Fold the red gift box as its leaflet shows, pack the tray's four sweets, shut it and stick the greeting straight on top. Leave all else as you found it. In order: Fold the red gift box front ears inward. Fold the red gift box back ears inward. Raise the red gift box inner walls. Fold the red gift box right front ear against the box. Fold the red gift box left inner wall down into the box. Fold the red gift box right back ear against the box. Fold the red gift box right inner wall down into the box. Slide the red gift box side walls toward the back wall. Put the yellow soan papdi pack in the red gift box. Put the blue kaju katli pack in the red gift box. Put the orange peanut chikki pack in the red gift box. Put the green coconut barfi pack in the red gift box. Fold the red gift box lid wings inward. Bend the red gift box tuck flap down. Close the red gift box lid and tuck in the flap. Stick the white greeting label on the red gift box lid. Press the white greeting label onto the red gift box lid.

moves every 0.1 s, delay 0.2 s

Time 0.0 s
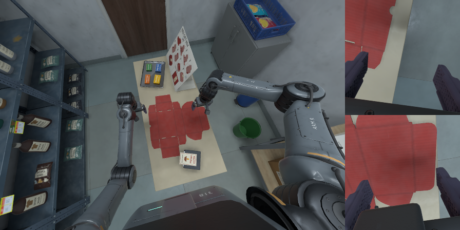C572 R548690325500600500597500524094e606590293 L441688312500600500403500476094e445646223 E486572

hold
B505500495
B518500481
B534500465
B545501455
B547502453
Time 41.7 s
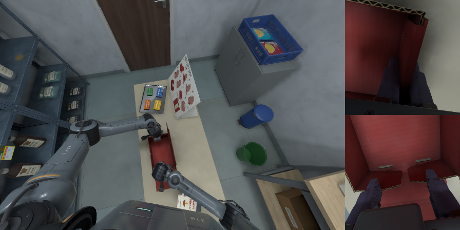C569 R484714235499600500598501521066e564652191 L472727290500600500479500598013e408621274 E509569

hold
hold
hold
L500495500
L500491500500500500492
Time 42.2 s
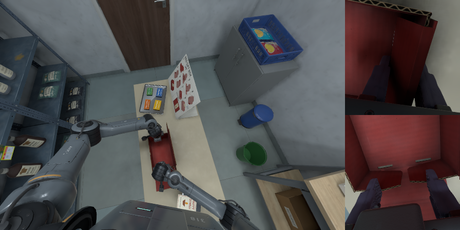C569 R484714235499600500598501521067e564652191 L472728289500600500479500598035e409622274 E509569

L499493500
L499498500
L499500500500500500492
hold
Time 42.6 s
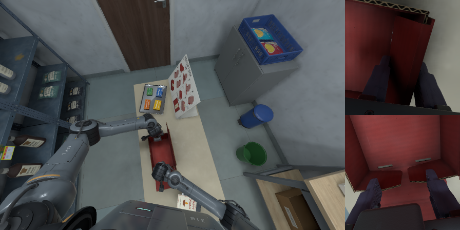C569 R484714235499600500598501521067e564652191 L472726289500600500479500598030e408621274 E509569

L500500500500500500492
hold
L500501499501500500493
hold
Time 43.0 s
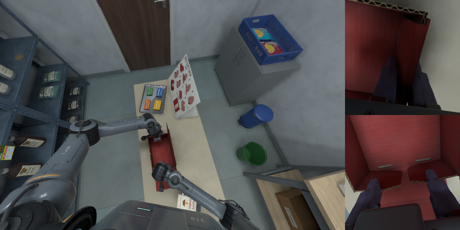C569 R484714234499600500598500521067e564652191 L472725290500600499479501598017e408621274 E509569

L500502498501500500494
hold
L500505498501500500492
L500509498
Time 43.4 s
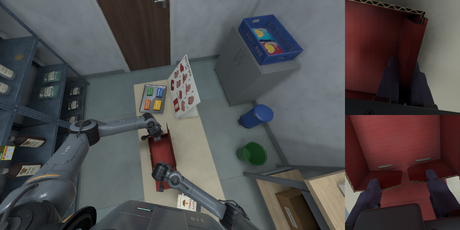C569 R484714234499600500598501522067e564652191 L472725290500600499479501598015e408621274 E509569

L500512497
L500515497
L500516496
hold
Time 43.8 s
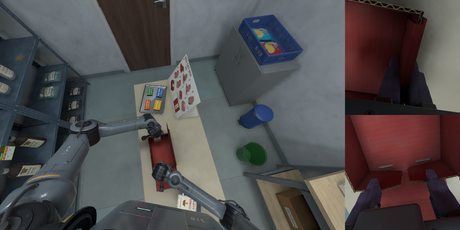C569 R485714235499600500598501522067e564652191 L472726290500600501479499598013e408621274 E509569

hold
L500519497
L500522498
L500517498
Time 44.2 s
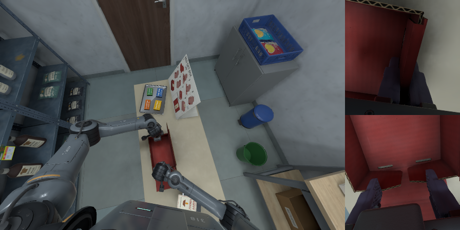C569 R485714235499600500598501522066e564652190 L472727290500600500479500598013e408622274 E509569

L499512498500500501512
L499511498
hold
hold
hold
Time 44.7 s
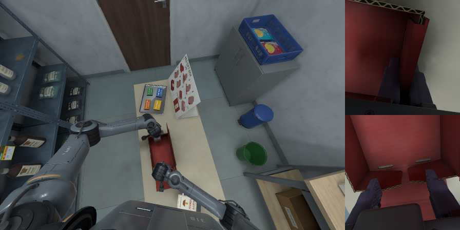C569 R484714235499600500598501522066e564652191 L472727290501600500479500598013e408622274 E509569

R500500500500500500500 L500500500
hold
hold
hold
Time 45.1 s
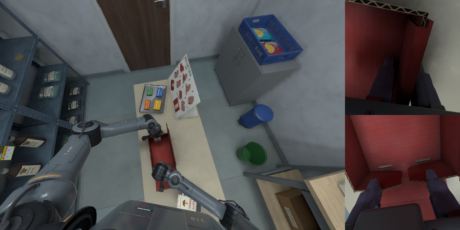C569 R484713235499600500598501522067e563652190 L472730290500600500479500598026e409623274 E509569

hold
hold
L500498500
L500482500
L501465500
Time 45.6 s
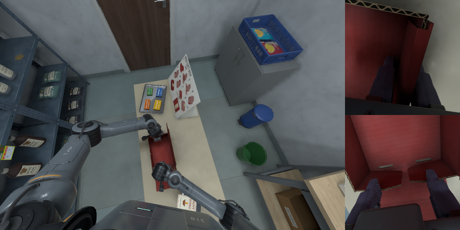C569 R484714235499600500598501522067e564652191 L472729290500600500479500598026e409623274 E509569

L500454501
L500454499
L502472491
L504494485
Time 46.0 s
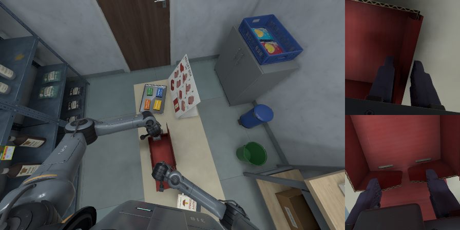C569 R484714235499600500598501522067e564652191 L472716290500600500479500598026e405618275 E509569

L502510488
L501516496
L500515501
L500512500
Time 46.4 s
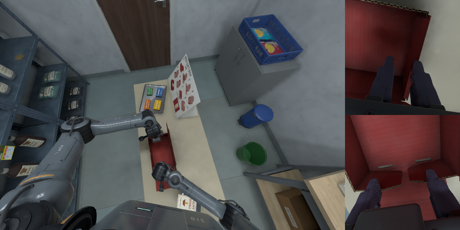C569 R484714235499600500598501522067e564652191 L473711286500600500479500598026e404618275 E509569

L500513499
L500515499
hold
L500515499
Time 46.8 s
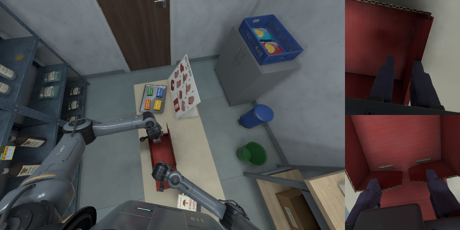C569 R484714235499600500598501522067e564652191 L473713286500600501479499598025e405619275 E509569

hold
hold
R502481493 L500511499
R503464485500502500527 L501507499
R505471473500514500500 L501506497
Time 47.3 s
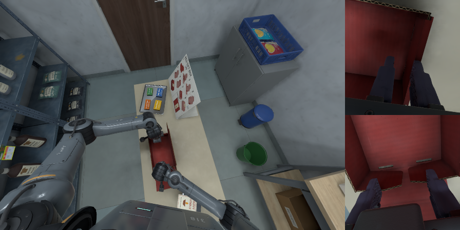C569 R484714235499600500598501522067e564652191 L473713286500600501479499598025e405619275 E509569

R507487463500527500500
R508496460499533500500
R508500461499536500500
R507501460499537499500
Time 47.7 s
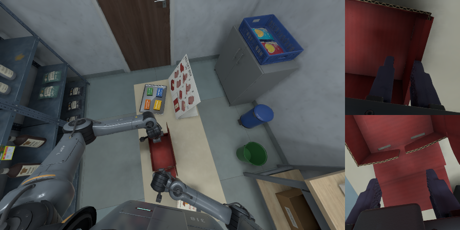C569 R486703224499600501600501501067e570651190 L473713286500600501479499598026e405619275 E509569

R507500461500536499500
R507500461500536500500
R508501461499537500500
R508504461499537500500
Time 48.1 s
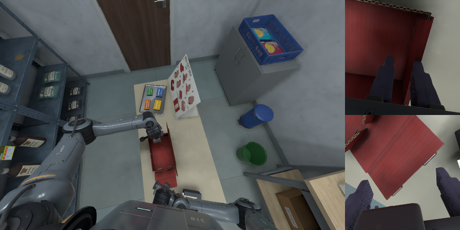C569 R489703207500600501586500449094e579649196 L473713286500600501479499598026e405619275 E509569

R508509465500536500500
R509523479500533500500
R508532493499527500500
R506523499499516500500
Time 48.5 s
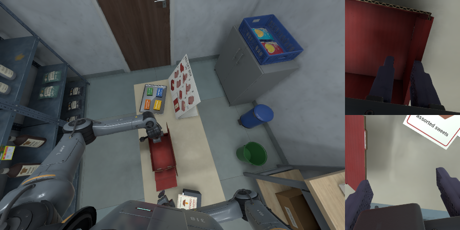C569 R492705191500600501546501411094e580648205 L473713286500600501479499598026e405619275 E509569

hold
hold
hold
hold
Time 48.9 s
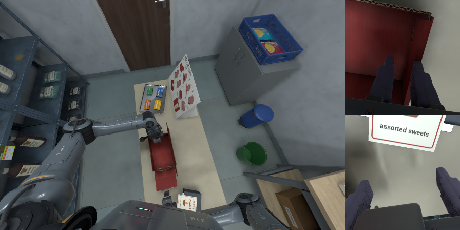C569 R494714189500600500521500402094e582648201 L473713286500600501479499598026e405619275 E509569

hold
R500500500
hold
hold
hold
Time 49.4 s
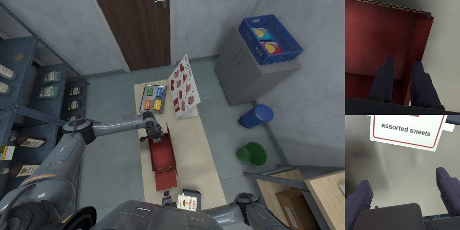C569 R494714189500600500521500402094e582648201 L473713286500600501479499598026e405619275 E509569

R498492511
R496483523
R495478529
R494478531
R493482536
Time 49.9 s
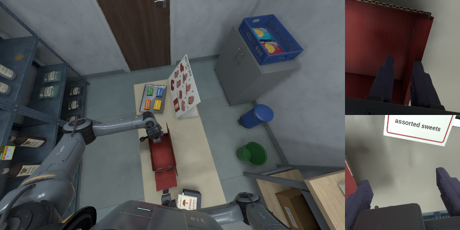C569 R493710194500600500521500402093e581648201 L473713286500600501479499598026e405619275 E509569

R493487537
R492494539
R492500539
R493504535
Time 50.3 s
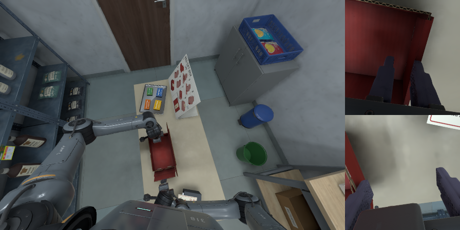C569 R490702209500600500521500402094e579649201 L473713286500600501479499598026e405619275 E509569

R493507532
R494511530
R494515528
R496521521
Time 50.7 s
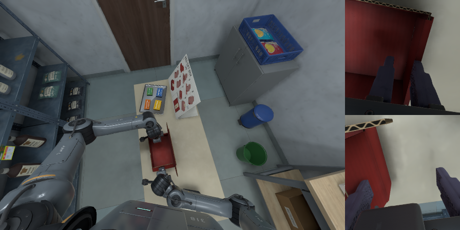C569 R486703224500600500521500402094e571651197 L473713286500600501479499598026e405619275 E509569

R497527514
R499533506
R500534502
R502530499
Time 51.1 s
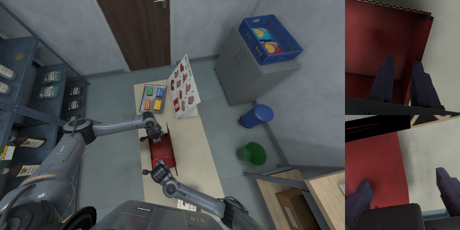C569 R484712234500600500521500402094e564652194 L473713286500600501479499598026e405619275 E509569

R501523499
R501513499
hold
R501501499
